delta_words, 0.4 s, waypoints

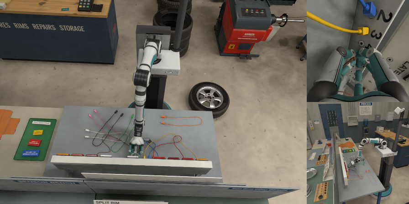R -77 1491 486, -10 50 -86, -63 -70 -34, 4, tips 0 -15 145, 6 -7 141, 4 2 140, -3 9 142, -13 5 143. Base. Camera 2393, 3 84 54, 100 -4 0

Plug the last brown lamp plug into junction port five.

R near 7 tipaway 0 open 8t500525483i478512480m487483482r513477480l532499476 B501500500
